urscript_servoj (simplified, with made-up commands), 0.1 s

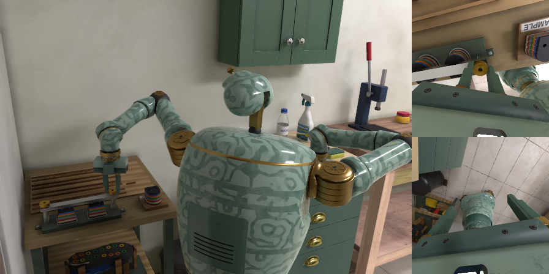R joints 115 37 -102 118 -112 98 -130, 432 -129 936, 0 0 -100, 0 -100 0, 110. L joints 125 45 72 140 -74 -93 -128, -11 480 955, -1 0 -100, 50 -87 0, 29. Torso joints 250. Base. Camera -859 -369 1564, 83 46 -33, 49 -87 2
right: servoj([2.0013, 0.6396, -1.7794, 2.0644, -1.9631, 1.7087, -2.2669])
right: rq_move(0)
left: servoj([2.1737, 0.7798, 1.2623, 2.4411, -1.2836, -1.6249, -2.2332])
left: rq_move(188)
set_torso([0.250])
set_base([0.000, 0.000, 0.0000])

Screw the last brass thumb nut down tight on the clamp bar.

left: servoj([2.1541, 0.7856, 1.2676, 2.4349, -1.2796, -1.6478, -2.4383])
left: rq_move(153)
set_base([0.000, 0.000, 0.0003])
